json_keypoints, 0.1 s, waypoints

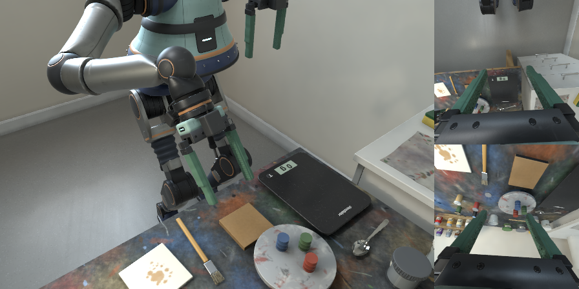R 636 -297 152, 62 5 -79, -10 100 -1, 80. L 410 -21 270, 0 0 -100, 0 100 0, 80. Camera 950 -560 570, -63 47 -62, 59 80 0
{"right": {"points": [561.8, -303.1, 246.7, 640.5, -346.4, 152.8, 630.7, -246.9, 151.9]}, "left": {"points": [410.4, -21.2, 389.5, 410.4, 28.8, 269.5, 410.5, -71.2, 269.5]}}

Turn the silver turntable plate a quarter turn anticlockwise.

{"done": true}
